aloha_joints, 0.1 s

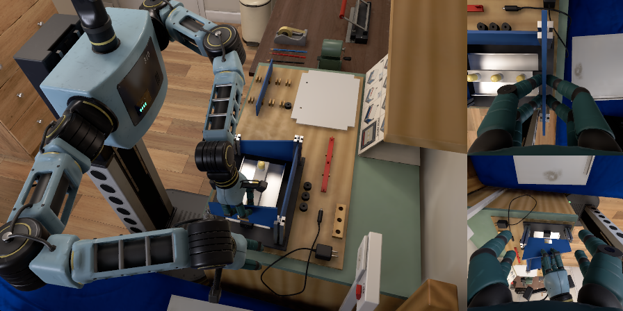R joints 125 76 -120 99 -64 87 16, 441 -347 1067, -3 32 -95, -100 -9 0, 100, tips 18 -58 131, 19 58 131, -19 58 131, -19 -58 131. L joints 95 -23 -101 62 -92 81 -4, 419 -190 973, 20 2 -98, 0 -100 -3, 0, tips 19 6 130, 19 -8 131, -19 -8 130, -19 6 130. Torso joints 732. Base. Camera 588 -615 1793, -23 56 -79, 96 27 -9
[1.656, -0.403, -1.771, 1.083, -1.602, 1.407, -0.076, 0.00, 0.019, 0.006, 0.130, 0.019, -0.008, 0.131, -0.019, -0.008, 0.130, -0.019, 0.006, 0.130, 2.182, 1.330, -2.102, 1.726, -1.112, 1.526, 0.271, 0.89, 0.018, -0.058, 0.131, 0.019, 0.058, 0.131, -0.019, 0.058, 0.131, -0.019, -0.058, 0.131, 0.732, 0.000, 0.000, 0.000]

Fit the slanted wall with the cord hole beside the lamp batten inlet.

[1.642, -0.402, -1.784, 1.084, -1.611, 1.394, -0.073, 0.00, 0.019, -0.018, 0.116, 0.019, 0.031, 0.100, -0.019, 0.029, 0.099, -0.019, -0.030, 0.101, 2.182, 1.330, -2.101, 1.726, -1.112, 1.526, 0.271, 0.89, 0.019, -0.058, 0.131, 0.019, 0.058, 0.131, -0.019, 0.058, 0.131, -0.019, -0.058, 0.131, 0.732, 0.000, 0.000, 0.000]
